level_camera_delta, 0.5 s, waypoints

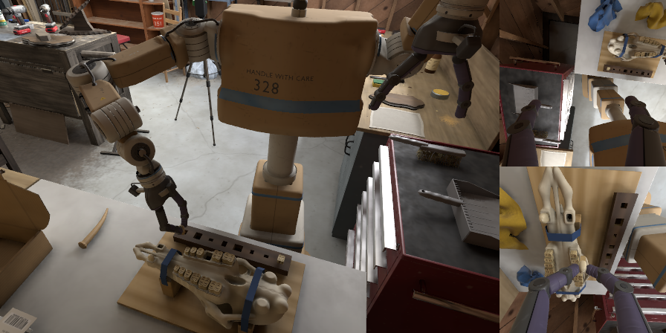R -158 589 495, 33 94 -11, 31 0 95, 7, tips 0 -12 146, 0 11 146. L 309 230 477, 0 100 0, -99 0 15, 126, tips 0 75 146, 0 -74 147. Base. Camera 806, 2 62 79, 100 -3 0

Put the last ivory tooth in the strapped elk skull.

R436524490500500501493t500507497i500491497 L499500500 B500500500
